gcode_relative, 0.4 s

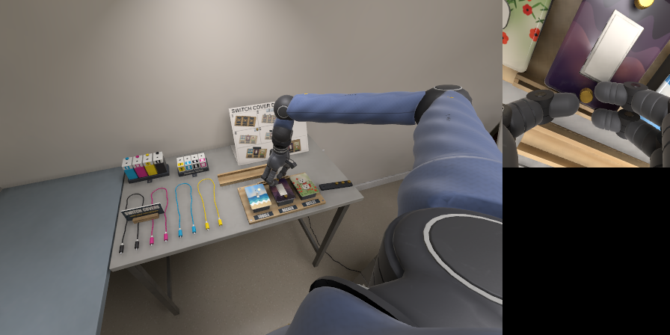R 639 -507 921, 1 1 -100, -17 98 1, 13, tips 0 -19 159, 15 17 160, -15 17 160. Base. Head -32 43. Camera 126 -53 1639, 62 -38 -69, -53 -85 0

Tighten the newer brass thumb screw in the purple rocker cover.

G91 G1 X-2.6 Y4.8 Z-0.5 A-0.4 B-0.1 C41.1 S12.6
